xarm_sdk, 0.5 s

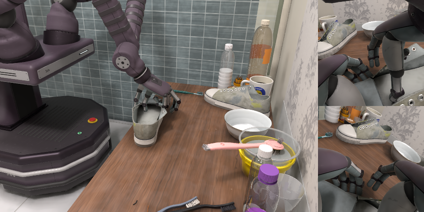R 614 -90 40, -3 16 -99, 97 23 1, 83, tips 12 -11 138, 23 87 141, 7 87 140, -9 32 69, -22 32 63. L 568 -69 34, 12 -49 -87, -97 -23 0, 96, tips 15 13 139, 21 -98 140, 4 -97 141, -13 -92 136, -28 -94 121. Camera 879 -965 521, -26 85 -46, 96 29 0
right.set_servo_cartesian([614.0, -89.7, 40.0, 179.4, -9.4, 103.2])
right.set_gripper_position(618)
right.move_thumb(11.5, -10.8, 138.4)
right.move_index(23.3, 87.4, 140.6)
right.move_middle(6.6, 87.1, 140.1)
right.move_ring(-9.2, 32.4, 68.9)
right.move_little(-22.4, 31.9, 62.9)
left.set_servo_cartesian([568.0, -68.6, 33.5, -179.9, -30.1, -76.8])
left.set_gripper_position(715)
left.move_thumb(14.9, 13.5, 139.4)
left.move_index(21.3, -98.1, 140.2)
left.move_middle(3.6, -97.1, 140.5)
left.move_ring(-12.7, -92.2, 136.0)
left.move_little(-27.6, -94.5, 121.1)

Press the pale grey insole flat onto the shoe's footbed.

right.set_servo_cartesian([626.2, -94.2, 53.9, 179.6, -10.0, 103.1])
right.set_gripper_position(558)
right.move_thumb(15.0, -3.0, 139.4)
right.move_index(23.5, 87.0, 140.4)
right.move_middle(6.5, 86.5, 140.0)
right.move_ring(-8.5, 31.5, 71.4)
right.move_little(-22.4, 31.9, 62.5)
left.set_servo_cartesian([568.2, -68.4, 33.1, -180.2, -30.0, -76.7])
left.set_gripper_position(605)
left.move_thumb(15.1, -2.0, 142.2)
left.move_index(20.9, -87.7, 140.5)
left.move_middle(3.7, -93.5, 140.4)
left.move_ring(-12.5, -90.5, 135.9)
left.move_little(-27.7, -94.5, 121.0)
